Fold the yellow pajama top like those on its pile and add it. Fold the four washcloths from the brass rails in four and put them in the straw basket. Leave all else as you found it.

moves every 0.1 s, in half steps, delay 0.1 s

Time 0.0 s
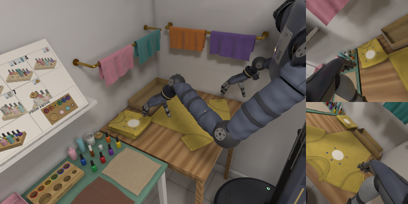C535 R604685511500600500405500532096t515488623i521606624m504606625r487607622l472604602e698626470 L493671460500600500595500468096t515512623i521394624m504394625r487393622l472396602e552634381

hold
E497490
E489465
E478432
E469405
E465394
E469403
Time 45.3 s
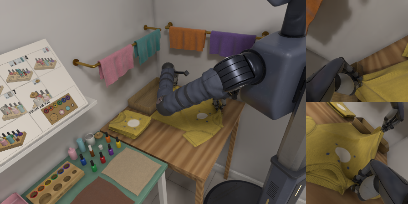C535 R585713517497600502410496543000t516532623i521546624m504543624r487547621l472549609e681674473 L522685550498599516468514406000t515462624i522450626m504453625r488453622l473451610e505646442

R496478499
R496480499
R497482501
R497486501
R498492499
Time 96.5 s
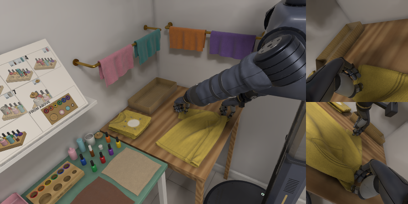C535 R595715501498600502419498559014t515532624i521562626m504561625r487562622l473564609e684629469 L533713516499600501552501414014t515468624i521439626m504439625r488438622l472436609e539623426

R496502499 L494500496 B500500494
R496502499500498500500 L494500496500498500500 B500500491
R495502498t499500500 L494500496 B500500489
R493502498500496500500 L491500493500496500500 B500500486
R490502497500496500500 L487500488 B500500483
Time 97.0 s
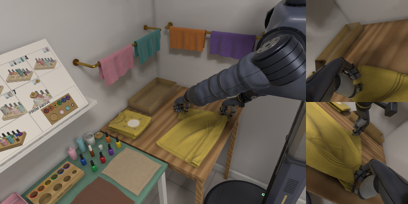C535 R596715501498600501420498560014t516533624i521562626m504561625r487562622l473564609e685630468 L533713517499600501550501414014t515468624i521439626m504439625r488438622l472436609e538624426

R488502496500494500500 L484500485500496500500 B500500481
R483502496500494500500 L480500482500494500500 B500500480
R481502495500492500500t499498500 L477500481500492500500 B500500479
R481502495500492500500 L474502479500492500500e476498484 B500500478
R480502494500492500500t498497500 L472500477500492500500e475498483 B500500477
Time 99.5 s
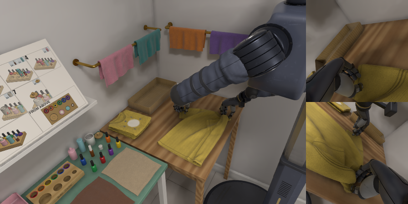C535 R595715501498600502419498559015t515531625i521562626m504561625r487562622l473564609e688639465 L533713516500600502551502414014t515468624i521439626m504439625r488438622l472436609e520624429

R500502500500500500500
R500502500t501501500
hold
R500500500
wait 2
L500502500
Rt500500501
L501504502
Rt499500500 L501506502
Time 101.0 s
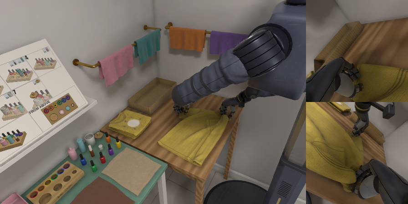C535 R595715501498600501419498559013t515533624i521562626m504561625r487562622l473564609e688639465 L533715517500600502551501414014t515468624i521439626m504439625r488438622l472436609e521625430

hold
L500504500
hold
Lt501499500i501499499
hold
Lt502499500i501498500
L497504502i500499500
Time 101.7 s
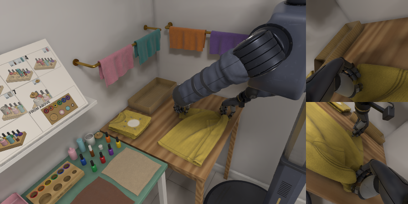C535 R595715501498600501419498559013t515533624i521562626m504561625r487562622l473564609e688639465 L533716517499600502552502414014t514468624i521439625m504439625r488438622l472436609e522625430

Rt499498500 L493504505
L490504507i499500500
Rt499498501 L489504508
L486504507i500500501
L482504510
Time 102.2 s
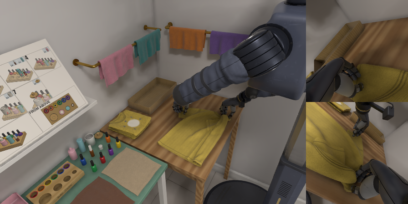C535 R595715501498600502419498559014t515532624i521562626m504561625r487562622l473564609e688639465 L531716518499600502551502414014t516468624i521438625m504439625r488438622l472436609e522625431

L482504510
Rt500498500 L482504510t499499501
L482504510
L481504511t499499500
L482506510
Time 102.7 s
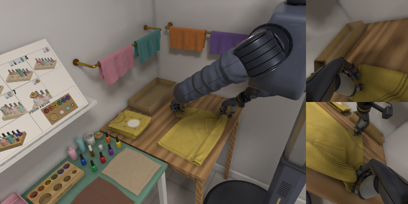C535 R595715501498600502419498559014t515532624i521562626m504561625r487562622l473564609e688639465 L527715521499600502551502414015t516469625i521439626m504439625r488438622l472436609e523624433

L482506510t499498499
L481504508
R499502503 L481504508t498497499
R498502504 L481504508
R496502508500502500500 L481504508
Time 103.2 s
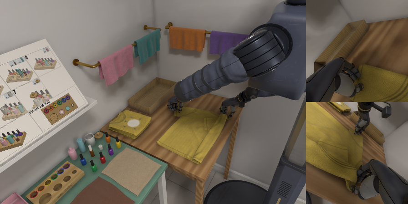C535 R595715501498600501419498559014t515532624i521562626m504561625r487562622l473564609e688639465 L524715523499600502551502414014t516468625i521439626m504439625r488438622l472436609e524623435

R493502515500504500500 L480504509
R491502518 L480504509
R491502518500502500500 L480504506
R491502518500502500500 L482504505
R493502515t499498501 L483504504
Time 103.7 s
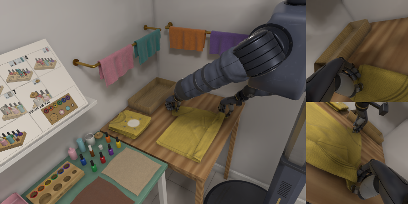C535 R593715505498600501421498561014t516532624i521562626m504561625r487562622l473564609e686640467 L520715526500600502551502414014t515468625i521439626m504439625r488438622l472436609e526623437

R495502511 L487504502
R496502505t498498501 Li500500499
hold
hold
Li500499501m499499501
Rt498497500 L496504501t498498499
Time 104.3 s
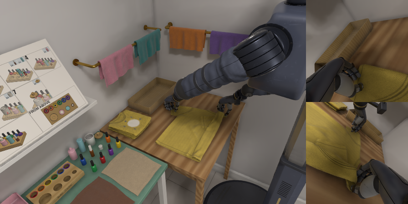C535 R592715507498600501421498561014t515533625i521562626m504561625r487562622l473564609e685641468 L518715526499600502551502414014t515468624i521439625m504439625r488438622l472436609e526622438

R499504503500502500500
R500504507 Lt498498499m500499500
R501502509500504500500 L497504502
R501502512500504500500 L498504504t499499500
R499502513500506500500 L499502506e511508502
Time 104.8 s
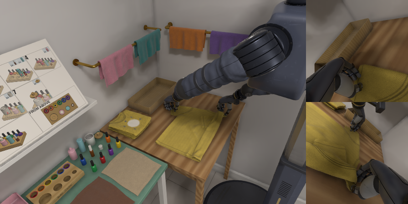C535 R592715508498600501423498563014t515532624i521562626m504561625r487562622l473564609e684641468 L518716526499600502551502414012t514467624i521439625m504439625r488438622l472436609e526622438

R499502516500506500500t499498500 L499502506t500499500e513510501
R499502516500506500500 L499504506e513508501
R500502517502506499500 L499504506m501499501e512506504
R500502517502506499500 L499504506t501499500e511504505
R499502516500506500500 L499504506
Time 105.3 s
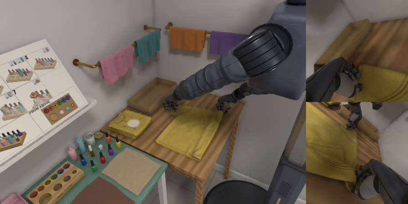C535 R592715512498600502426498567015t515532624i521562626m504561625r487562622l473564609e682642468 L518716528499600502552502414013t514467624i521439625m504439625r488438622l472436609e529624438

R499502516500506500500 L500504507
R499502516500508500500 L500504507t501499500
R499502516500508500500 L500504507m500498500
R499502516500506500500t499500500 L499504506
R499502516500504500500 L499504506t501499500
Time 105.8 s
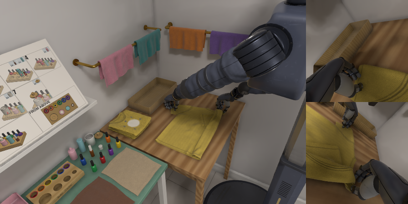C535 R592715515499600501431498572015t515531624i521562626m504561625r487562622l473564609e680643467 L518716529499600502552502414013t514467624i521439625m505439625r488438622l472436609e531624440

R499502513500504500500 L502504506m499499501
R500502510500504500500
R498502508500504500500 L499504503t501500500i500499500
hold
Rt499501500 Lt502500500
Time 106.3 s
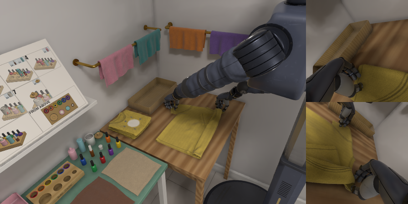C535 R592715518499600501433498574015t515531624i521562626m504561625r487562622l473564609e679644467 L518716530499600502552502414013t515467624i521439625m504438625r488438622l472436609e532624441

Li500499500
hold
R501500502 L500502500
R502490503 L500490500
R502476506 L501478497
R503462508 L501464494t499500500
R505456507t501500500 L501456487i500501500m500501499
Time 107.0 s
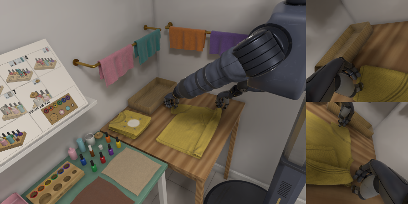C535 R592712519499600501433498574014t514532624i521562626m504561625r487562622l473564609e680644468 L518713530499600502552502414014t516467624i521438625m504437626r488438622l472436609e529623440

R502460503500498500500 L502458482
R498470501 L503466473
R497476499500496500500 L506474467499498498500
R493478497 L505476458499496498500
R489480495500496500500 L508478448e461496454
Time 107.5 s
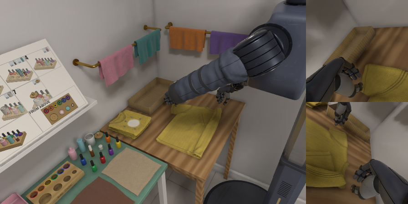C535 R592704520499600501432498573014t515532624i521562626m504561625r487562622l473564609e683642470 L519704525499600502552502415013t515467624i521439625m504439625r488438622l472436609e518622430

R488480494500496500500 L508480441500498500500e462494449
R488482494 L509480435498498501500
R487484495500496500500 L510482430498496501500
R484486494 L509484428
R483486493500496500500 L510486427499498498500
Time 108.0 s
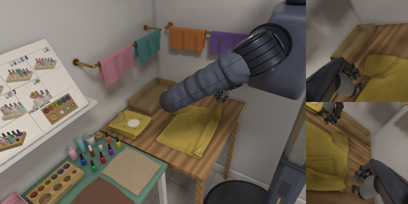C535 R589698518499600501429498571014t515532624i521562626m504561625r487562622l473564609e682642471 L521697507498600502555503417013t515467624i521439625m504439625r488438622l472436609e509621416

R482488491500496500500 L512488426499498498500e477496438
R482490491500496500500 L511490424499496498500e479494439
R482492491 L511492424e484496438
R480494492500496500500 L514496425500498500500e489496439
R482496491 L515496426500498500500
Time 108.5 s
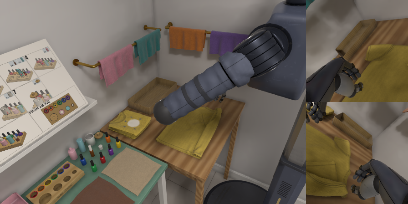C535 R584696516499600501427498569014t515532624i521562626m504561625r487562622l473564609e679644472 L524694487499600502557502418013t515467624i521439625m504439625r488438622l472436609e503620399

R482498491500496500500 L515498431500496500500
R480500489500496500500 L513500435
R479502490500494500500 L515502438499496498500
R478502489500494500500 L514504439
R476502487500494500500 L515506438498496501500e502494457
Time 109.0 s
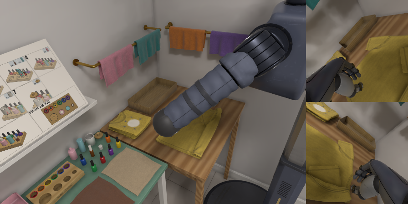C535 R579695513499600501425498566014t515532624i521562626m504561625r487562622l473564609e675646472 L528694470499600502559502420013t515467624i521439625m504439625r488438622l472436609e503620384

R475506485500494500500 L518508439498496501500e503494459
R473508485500494500500 L518508439500496500500e505496458
R473508485500494500500 L518512439
R471510483500494500500 L518514439500496500500
R469512483500494500500 L521516439500496500500
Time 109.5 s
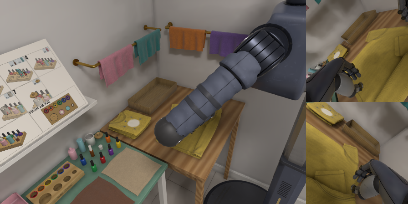C535 R571697509499600501421499561014t515532624i521562626m504561625r487562622l473564609e670648473 L533696452499600502562502422013t515467624i521439625m504439625r488438622l472436609e504619372

R469512483500494500500e479506508 L521516439500496500500
R471512483498494501500e483504521 L519516443
R475512486498494501500e486502529 L516516450499496498500
R479512488500496500500e488502521 L515514463
R484510491 L511510473
